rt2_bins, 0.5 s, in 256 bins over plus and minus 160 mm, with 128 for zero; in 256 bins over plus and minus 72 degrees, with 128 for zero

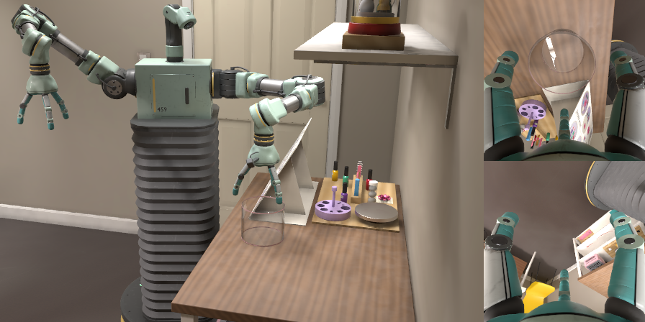R 354 -383 328, 0 0 -100, 0 100 0, 142, tips 0 -82 147, 71 41 147, -71 41 147. L 528 315 155, 0 0 -100, 4 -100 0, 142, tips 0 82 147, 71 -41 147, -71 -41 147. Base. Camera 1986 242 730, -95 1 -31, 0 100 1

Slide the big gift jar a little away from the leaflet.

0 128 128 128 128 128 128 0 128 128 128 128 128 128 128 128 128 130 130 101 128 128 128 0 128 128 128 128 128 128 128 128 128 128 128 128
